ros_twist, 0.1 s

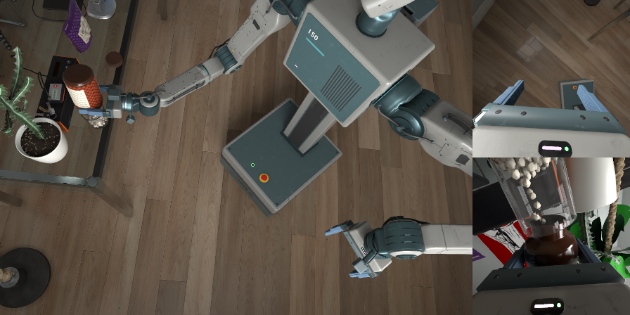R 684 -490 893, 78 -62 12, 59 78 23, 89. L 421 389 1078, 25 -9 -96, -18 -98 5, 110. Camera 742 177 1987, -28 -17 -94, -76 64 11

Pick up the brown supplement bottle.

right_twist: {linear: {x: 0.014, y: 0.011, z: -0.008}, angular: {x: -0.25, y: 0.22, z: 0.00}}
right_gripper: {position: 0.079}
left_twist: {linear: {x: 0.000, y: 0.000, z: 0.000}, angular: {x: 0.00, y: 0.00, z: 0.00}}
left_gripper: {position: 0.110}
